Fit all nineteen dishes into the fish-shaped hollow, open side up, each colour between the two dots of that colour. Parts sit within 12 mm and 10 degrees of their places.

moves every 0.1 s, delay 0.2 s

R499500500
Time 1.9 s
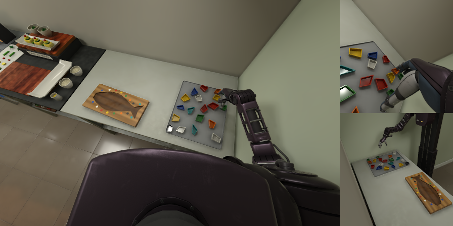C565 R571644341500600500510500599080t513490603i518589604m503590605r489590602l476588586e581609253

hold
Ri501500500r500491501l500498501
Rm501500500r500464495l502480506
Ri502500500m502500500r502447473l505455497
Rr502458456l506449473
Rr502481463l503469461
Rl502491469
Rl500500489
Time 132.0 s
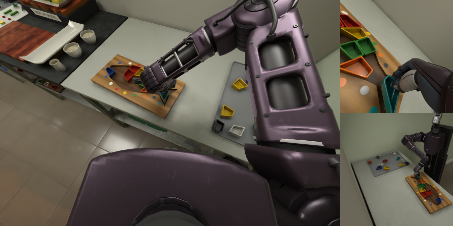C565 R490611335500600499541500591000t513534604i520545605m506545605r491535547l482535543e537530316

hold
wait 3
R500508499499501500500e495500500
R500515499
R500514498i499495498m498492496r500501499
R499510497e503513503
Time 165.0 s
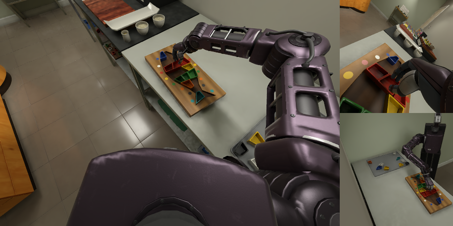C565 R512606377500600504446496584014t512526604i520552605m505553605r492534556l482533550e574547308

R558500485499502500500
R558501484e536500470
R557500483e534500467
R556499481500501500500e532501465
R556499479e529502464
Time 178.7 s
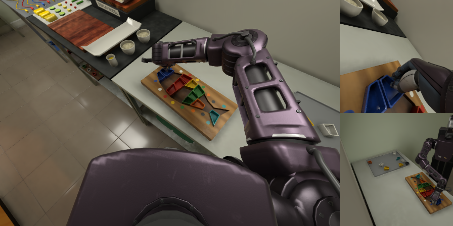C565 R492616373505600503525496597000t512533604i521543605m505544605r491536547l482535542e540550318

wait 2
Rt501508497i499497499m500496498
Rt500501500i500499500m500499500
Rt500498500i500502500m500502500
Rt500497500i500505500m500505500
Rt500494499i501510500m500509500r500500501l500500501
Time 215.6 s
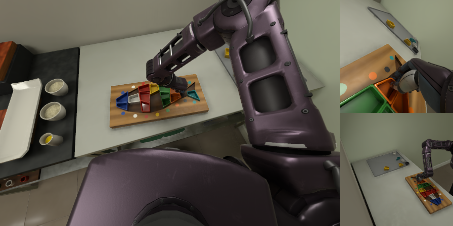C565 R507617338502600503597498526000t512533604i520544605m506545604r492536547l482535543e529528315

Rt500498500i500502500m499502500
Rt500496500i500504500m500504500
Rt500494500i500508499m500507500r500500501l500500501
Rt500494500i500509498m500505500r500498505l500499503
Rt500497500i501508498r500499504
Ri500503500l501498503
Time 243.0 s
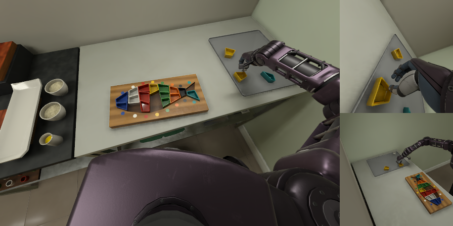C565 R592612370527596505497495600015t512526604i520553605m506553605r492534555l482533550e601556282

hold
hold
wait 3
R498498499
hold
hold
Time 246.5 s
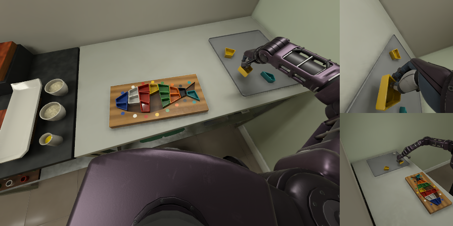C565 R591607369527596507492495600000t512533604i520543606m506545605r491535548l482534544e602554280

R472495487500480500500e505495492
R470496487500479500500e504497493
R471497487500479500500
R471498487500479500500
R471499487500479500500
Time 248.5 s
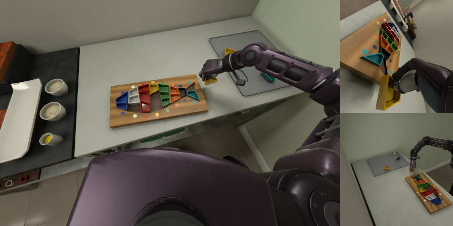C565 R534605346497596529400495505000t512533604i520543606m506545605r492535547l482535543e599555285

R471500487500479500500
R471500488500479500500e485501518
R471500488500479499500
R471499488500479499500
R471499488500479500500
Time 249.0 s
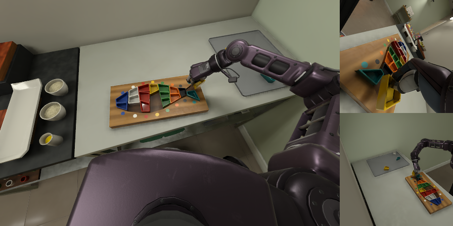C565 R520604340486596526405495468000t512533604i520543606m506545605r492535547l482535543e592556294

R471499488500479500500
R471500488500480500500
R470500487500479500500t503515494m499492496r500501499
R470500488500479500500
R470500488500479500500e470500519
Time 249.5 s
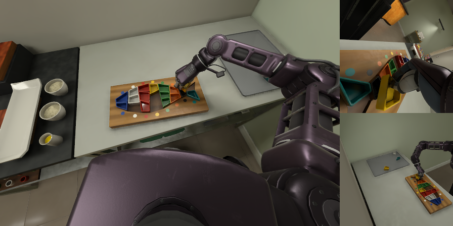C565 R505604334478596519423495436000t512533604i520543606m506545605r492536547l482535543e581559303

R471500488500480500500e470495518
R471501488500480500500e468489518
R471502488500479500500e466486517
R472503489501480500500e464486516
R474504490501482500500e467490512
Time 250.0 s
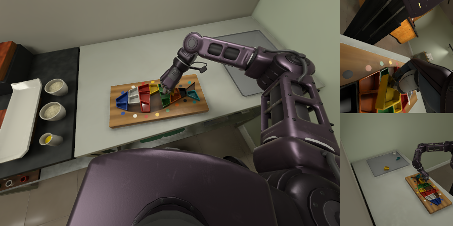C565 R492605328473596511448495415000t513533604i520543606m506544605r492536547l482535543e568558310

R479504491500485500500e471495509
R483505493500487500500e474497507
R488505495500490500500e482497504
R493505497501494500500e488496503
R497503498
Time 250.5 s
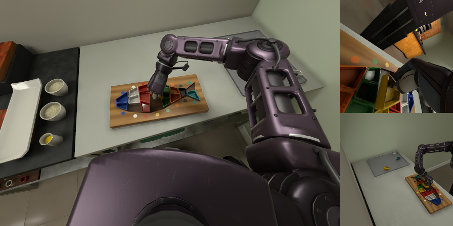C565 R480607324471596502478495403000t513533604i520543606m506544605r492536547l482535543e551553317

R499501499500499500500
hold
hold
R498501498500498499500
R497504498500497498500
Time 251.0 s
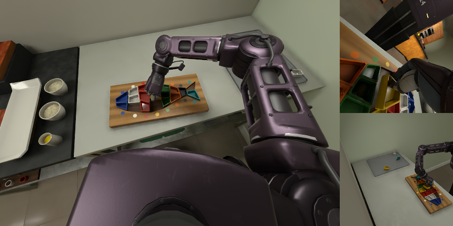C565 R479608323470595501482495402000t513533604i520543606m506544605r492536547l482535543e550552317

R497508498500497498500
R498511499
R499513499
R500512499
R500510501
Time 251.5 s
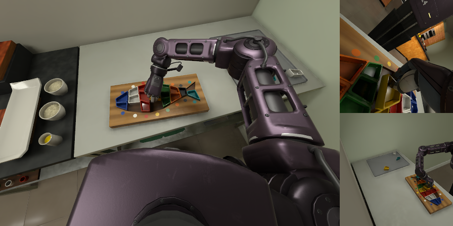C565 R478611323472596500485496401000t513533604i520543606m506544605r492536547l482535543e547554317

R499508503
R499506503
R499504503
hold
R499501500
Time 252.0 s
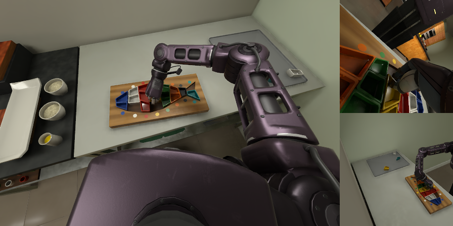C565 R478616324472596500485495401000t513533604i520543606m506544605r492536547l482535543e546557317

hold
hold
Rt502511496i498494498m499495497
Rt501504499i499498499m499498499
Rt500499500i500501500m500501500
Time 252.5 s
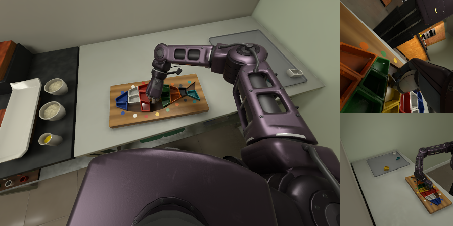C565 R478616324472596500485496401000t513533604i520543606m506544605r492536547l482535543e545557317

Rt500497500i500504500m500503500
Rt500495500i500505500m501505500
Rt500493500i500510500m500508500r500499503l500500502
Rt500496500i500507500m499506500l500499503
Rt500499500r500498506l501498505
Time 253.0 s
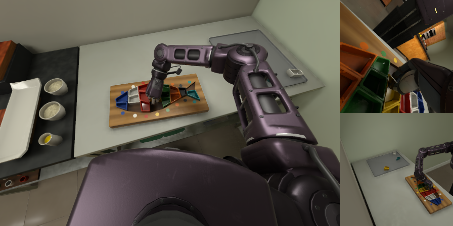C565 R478616324472596500485496401007t513528605i520547606m507549605r492536547l482535543e545557317

R500498499r500500504l500499503
R500491499r500500503l500500503e500492501
R499483499r500500502l500500501e502485501
R499476499l500500501e500475502
R499474499i500499500l500500501e502477501
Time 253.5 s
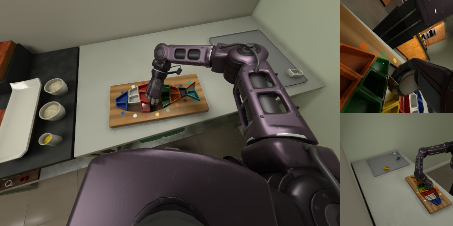C565 R478615324472596500485496401014t513526605i520553606m505553605r492535553l482533548e546555317

R499480499r500500501e500482501
Rl501500501e501494500
hold
Rr500499501
hold
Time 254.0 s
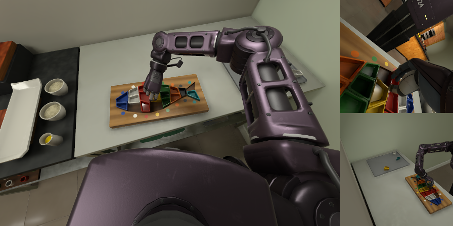C565 R478606324472596500485496401014t513526605i520552606m505553605r492534555l482533550e546548318

B501498500
B504491500
R500500500 B508481499
B512471499
B516462499
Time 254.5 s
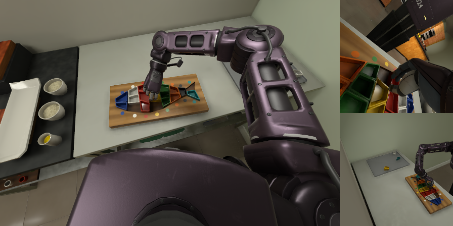C565 R478606324473596500485496401014t513526605i520552606m505553605r492534556l482533550e549548318

B519454499
B522447498
B524443498
B526439498
B527437498
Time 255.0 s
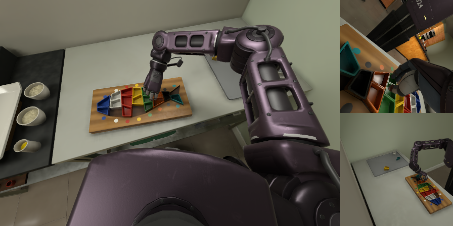C565 R478606325472596500485496401014t513526605i520552606m505553605r492534556l482533550e550548319

B527437497
B525439497
B524442498
B523447499
B521452498
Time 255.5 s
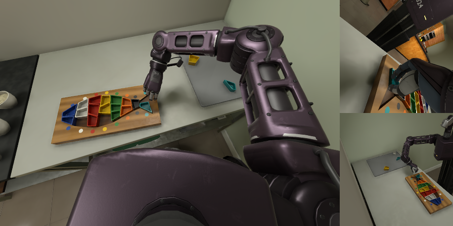C565 R478606324472596500485495401014t513526605i520552606m505553605r492534556l482533550e549548318

B517459498
B513468499
B509478500
B505488500
hold
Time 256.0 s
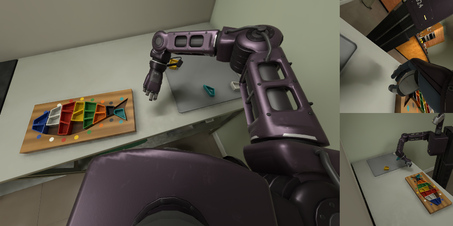C565 R477606324472596500485495401014t513526605i520552606m505553605r492534556l482533550e545547317

hold
hold
hold
hold
R507498501500503499500
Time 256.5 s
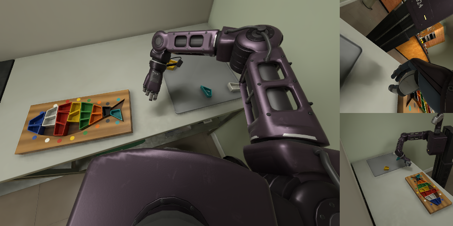C565 R478606324472596500485496401014t513526605i520552606m505553605r492534556l482533550e546548318

R514497502500507498500
R524496504499511497500
R531497505499514496500
R539498507498517495500e536491490
R543499508498519495500e537490488
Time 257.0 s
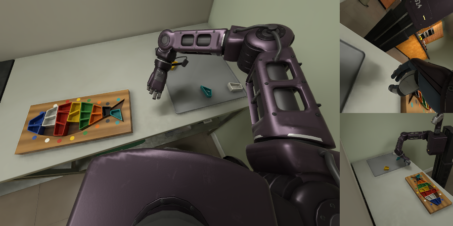C565 R484605326475597502477496403014t513526605i520552606m505553605r492534556l482533550e552546317

R546499509497520495500e540492484
R546500508497520495500e536495484
R545499509497519495500e534495482
R545500509496520495500e532497481
R545500509496520495500e529497481
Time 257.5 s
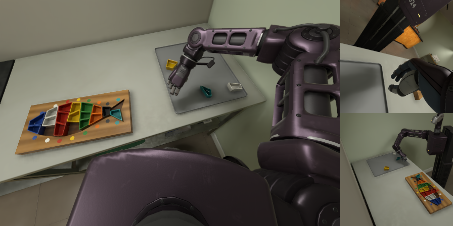C565 R508605331485599505443495418014t513526605i520552606m505553605r492534556l482533550e574542308

R546502509496520496500e526499482
R543504509496518496500
R539507508496517497500
R531510506496515497500
R524511505497513498500
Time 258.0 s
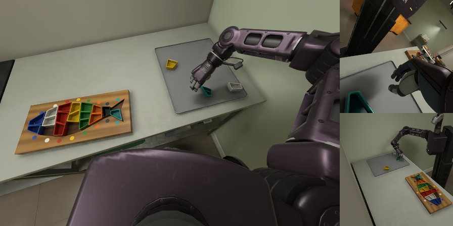C565 R531606336493600501419495442014t513526605i520552606m505553605r492534556l482533550e587543299

R515511503498509498500
R508510501499506499500
R502506500
hold
hold
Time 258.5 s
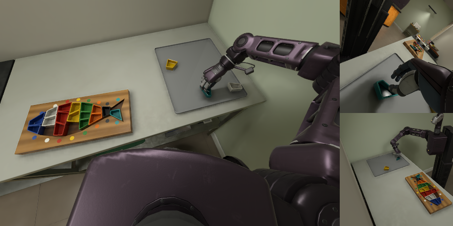C565 R541611337495600498410494458014t513526605i520552606m505553605r492534556l482533550e590546296

hold
hold
R499506500e497500503
R498512500
R498515500
R499513499t500505500i500494500m500496501
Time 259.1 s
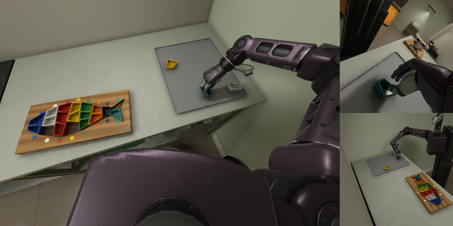C565 R541614338495600498410495457014t513526605i520552606m505553605r492534556l482533550e589546297

R499509499
R499505499500500499500t500505500i500493499m500495500
Rt500505500i499493499m500494499
Rt500505500m500494500
Rt500500499i499500500m500495500
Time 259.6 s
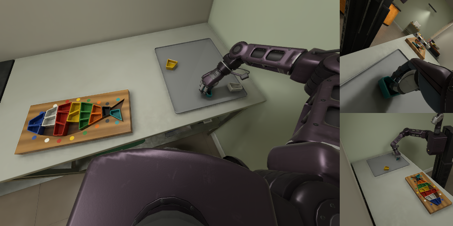C565 R541618338496600498410495457002t513531605i520545606m505548605r492534556l482533550e589548298

R499499499t500504498i499498499m500499499
R499495500t501511496i499495498m499498497r500500498l500500499
R499489500t502517494i499492497m499496497l500500498
R499481499i498492497m499494497r500500497
R499476499l501500498
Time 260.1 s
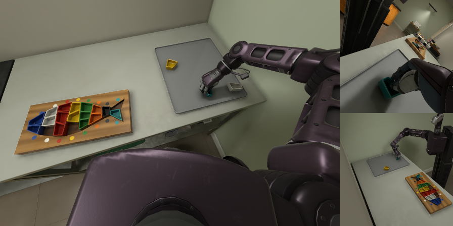C565 R541616338496600498410495457000t513533604i520544605m505546605r492534554l482533549e589548297

R499477499r500500498l501500498
R499483499r500500498
R499491499r500500498l500500498e500494500
R499496499e499495501
Rr500500498l500500498
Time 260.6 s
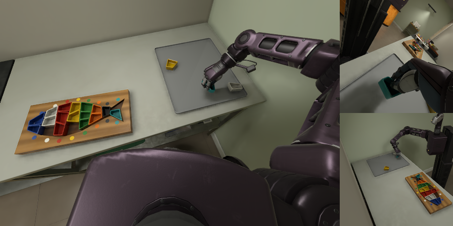C565 R541607338496600498410495457000t512533604i520544606m505545605r492533551l483533546e590543296

hold
hold
R492495504500503499500r500501499l500501499
R484491509501506497500
R473490515502510495500
R464492519502513493500t501514495i498491496r499501499l500501499
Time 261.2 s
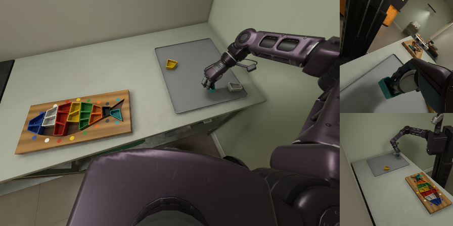C565 R539606339496600498409496460000t512533604i520544606m505545605r492534549l482534544e588541297

R453494521502516492500e470485521
R445496521502518492500e464486523
R440498517502519492500e460489523
R438499512502519493500t502515494i498493497r500501499e456487521
R438499507501519494500e452484518
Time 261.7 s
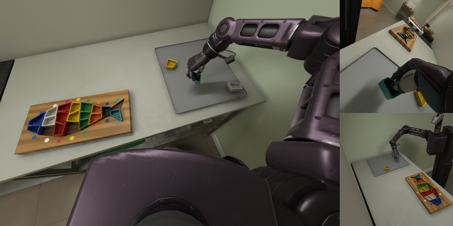C565 R518603349509600500402509484000t512533604i520543605m505545605r491535548l482535543e573535308

R438500502500519494500e450486515
R437500497500519495500e451493513
R438500492500519495500e453497510
R439499486499519496500e455500507
R440499482499519497500e454497503
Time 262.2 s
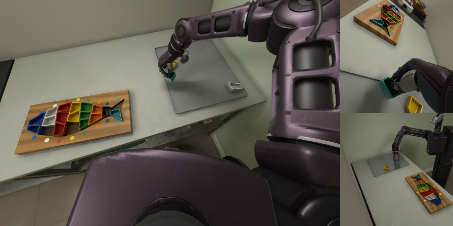C565 R488603351520598495403520517000t512534604i519544605m504545605r491536547l482535543e549530315

R442500477499519498500e454499501
R444499474499519499500e458502499
R447500470499519500500e461506498
R449500467500520501500e463509497
R454502465503519504500e471512497
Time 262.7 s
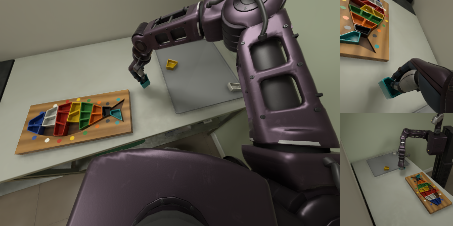C565 R459603340521597486415525546000t512534604i519544605m504545605r491536547l482535543e526531316

R460503465506517507500e479516498
R468503468508514510500e487521500
R475503474510512511500e492524501
R483504481510509510500e495525501
R488505486508507508500e495524500
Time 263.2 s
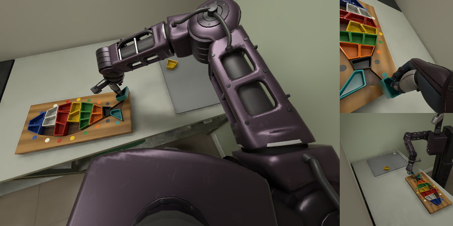C565 R438605324508599490430513570000t512534604i519544605m504545605r491536547l482535543e516540315

R493505490506505506500e497520500
R496504494504503505500
R498502497
hold
hold
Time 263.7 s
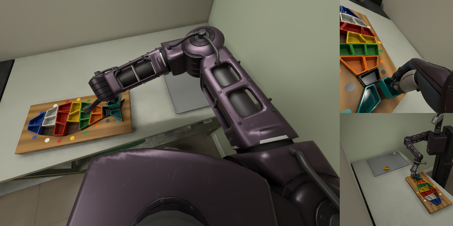C565 R433607319496600501436496577000t512534604i519544605m504545605r491536547l482535543e515548315

hold
Rt502514495i499491497r500501500
R501501500
hold
hold
hold
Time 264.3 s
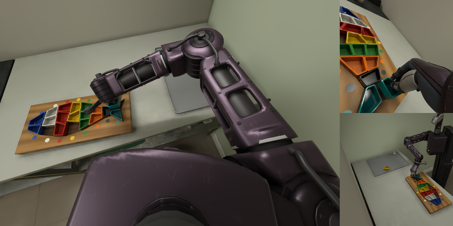C565 R433608319495600501436496577000t512533604i521542605m505545605r492536547l482535543e515548315

R499502499500504500500e498513499
R499504500499508500500e497522498
R499508500499507500500e498522498
R500510500e499518498
R500512499e500517498
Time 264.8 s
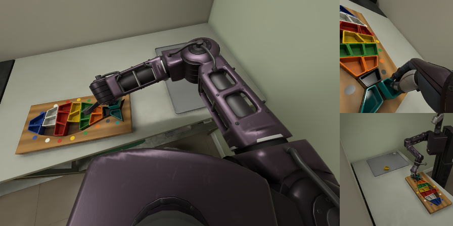C565 R433609319496600500442497581000t512533605i521542605m505545605r492536547l482535543e514555315

R500511499e501516498
R500510500e502515498
R500508500t503515494e502513498
R500506500e502512498
R500504499e502511498
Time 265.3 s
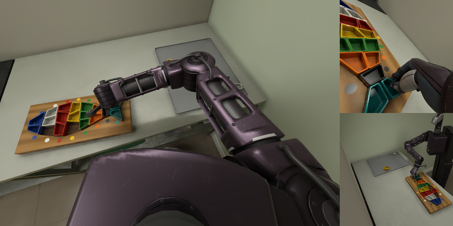C565 R433614319496600500442497582000t512533605i521542605m505545605r492536547l482535543e515561314

R500502499e501510498
Re501509498
hold
hold
Rt502511496i497494497m500495497
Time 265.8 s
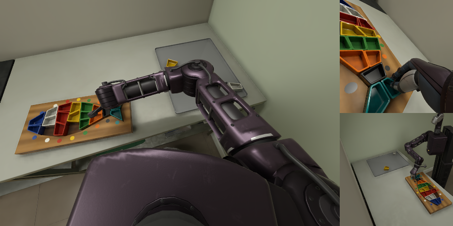C565 R433615319495600501442497582000t512533604i521542606m505545605r492536547l482535543e515567313

Rt501504499i499498499m500498499
Rt500499500i500501500m500501500
Rt500497500i501503500m500504500
Rt500496500i501505500m500506500
Rt500494499i501512500m500508500r500498502l500499503
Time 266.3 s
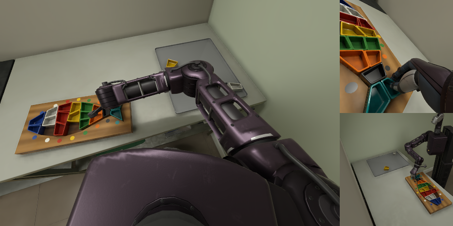C565 R433615319495600501442497582002t512530605i521543605m505547605r492536547l482535543e515567313

Rt501496500i501512500m500506501r500499503
Ri500512500m501505501r500498505l500498505
R499499500i498507500m501504501l500500503
R499493500i498501500r500500502l500500502
R500485500i499496501m500504502r500500502l500500501
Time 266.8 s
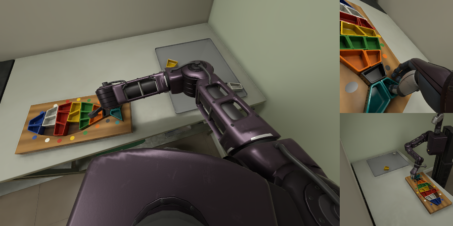C565 R433616319496600501442497582017t513525605i521557605m505553604r492534552l482533547e515567313

R506481500500501500500m500498501l500500501
R514482502500503500500m500497500r500500502
R525484505500505500500i500498500r500500502l501500501
R536487507500506500500m500498499l501499502e530484509
R548490509500507500500l500500501e542478510
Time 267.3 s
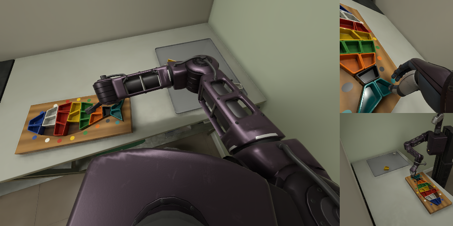C565 R438608320495600501446497584015t513525605i520553606m505554606r492534555l482534549e520563315

R555494511500507500500l500500501e548474508
R559498512501508499500e548470504
R559499512500508499500e548464501
R559500511500508499500e550471496
R558500511500508499500e551487492
